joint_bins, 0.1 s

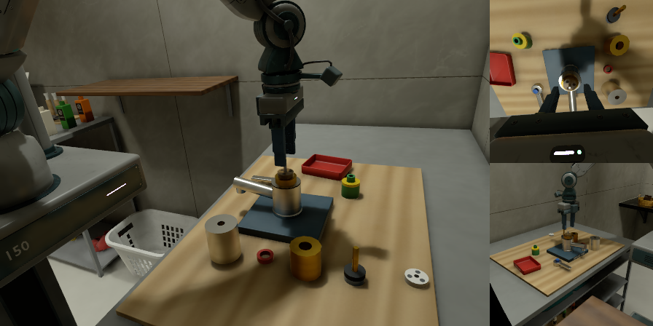R joints -24 33 11 103 -8 44 37, 490 271 162, 0 1 -100, 2 -100 -1, 48. Torso joints 585. Base. Camera 681 -249 392, -43 81 -40, 90 43 -10

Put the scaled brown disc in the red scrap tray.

128 128 128 128 128 128 128 111 128 128 128 128
